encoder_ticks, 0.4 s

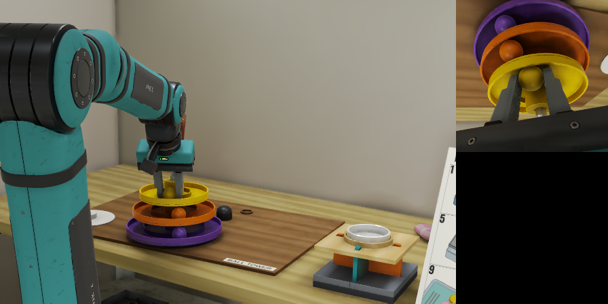R joints -43 -16 122 3 49 -7, 435 357 119, 29 33 -90, -74 67 0, 29. Camera -343 -861 507, 59 78 -21, 80 -61 1
1562,1864,3433,2082,2600,1971,29

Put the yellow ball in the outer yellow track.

1563,1864,3434,2084,2599,1969,41
